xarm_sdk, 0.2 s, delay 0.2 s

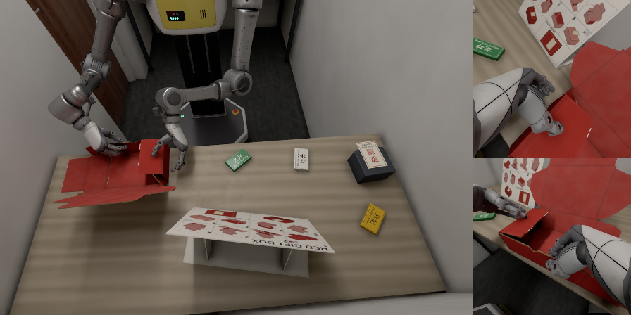R 525 -304 62, -20 53 -83, 97 21 -9, 0, tips 18 46 132, 22 60 134, 6 59 133, -11 57 130. L 629 -127 88, 49 -64 -59, -53 -76 38, 73, tips 11 -5 134, 25 -95 135, 6 -95 135, -11 -96 132. Base. Camera 1085 110 899, -48 4 -88, 9 100 -1
right.set_servo_cartesian([524.6, -303.8, 61.8, -173.6, -33.7, 98.8])
right.set_gripper_position(0)
right.move_thumb(18.1, 46.4, 131.6)
right.move_index(22.4, 60.1, 133.8)
right.move_middle(6.3, 59.1, 133.3)
right.move_ring(-11.0, 56.9, 130.2)
left.set_servo_cartesian([628.6, -126.7, 88.0, 146.9, -45.4, -10.2])
left.set_gripper_position(600)
left.move_thumb(11.2, -5.4, 133.8)
left.move_index(24.8, -94.8, 135.4)
left.move_middle(6.2, -94.8, 135.4)
left.move_ring(-11.0, -96.2, 131.6)
base.move(0.0, 0.0, 0.0)

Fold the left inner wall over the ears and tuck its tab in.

right.set_servo_cartesian([524.0, -303.1, 55.9, -172.9, -33.9, 98.5])
right.move_thumb(21.1, 80.4, 110.6)
right.move_index(21.3, 39.1, 123.9)
right.move_middle(5.3, 49.3, 129.4)
right.move_ring(-10.9, 53.3, 128.3)
left.set_servo_cartesian([611.5, -136.1, 76.8, 159.2, -28.6, -14.9])
left.set_gripper_position(82)
left.move_thumb(15.5, -52.3, 124.6)
left.move_index(23.5, -66.5, 132.3)
left.move_middle(6.2, -77.2, 133.1)
left.move_ring(-11.0, -87.7, 131.6)
base.move(0.1, -0.2, -0.1)
